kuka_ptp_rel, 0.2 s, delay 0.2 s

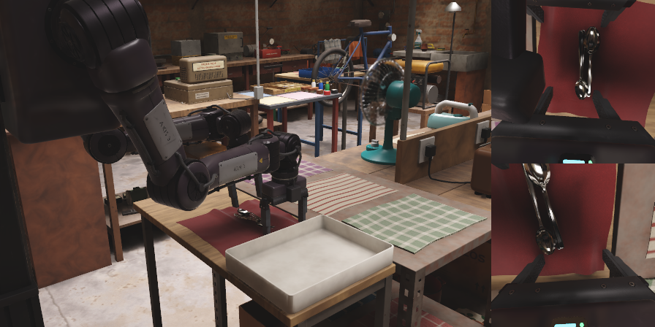R joints 19 -6 -17 70 6 -90 -78, 535 -82 13, 0 0 -100, 100 -1 0, 108. L joints 19 -7 -7 75 -59 -90 -23, 519 53 50, 8 -10 -99, -100 1 -8, 74. Torso joints 867. Base. Camera -176 -902 526, 56 77 -30, 80 -59 -3

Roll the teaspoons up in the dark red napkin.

R: PTP_REL {A1 0.08, A2 -0.03, A3 0.02, A4 -0.18, A5 -0.01, A6 0.07, A7 0.00}
L: PTP_REL {A1 1.32, A2 0.59, A3 -0.30, A4 -1.43, A5 -6.61, A6 1.26, A7 6.96}
L: GRIP(58.7)
